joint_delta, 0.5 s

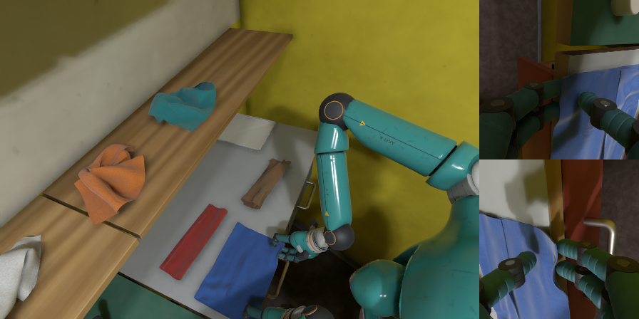R joints 102 39 -127 132 23 -70 -43, 387 -113 826, 60 6 -80, -80 -6 -60, 18, tips 0 -30 146, 12 6 147, -12 4 147. L joints 73 40 -96 132 -157 97 119, 367 99 825, 61 6 -79, 79 8 61, 13, tips 0 27 145, 12 -4 146, -12 -3 146. Torso joints 482. Base. Camera 236 279 1659, 40 -58 -71, -86 -50 -7

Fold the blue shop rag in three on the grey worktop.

R500500500500500500500486t500509499i500494500m500496500 L501502501501502500499489t500491500i500504500m500503501
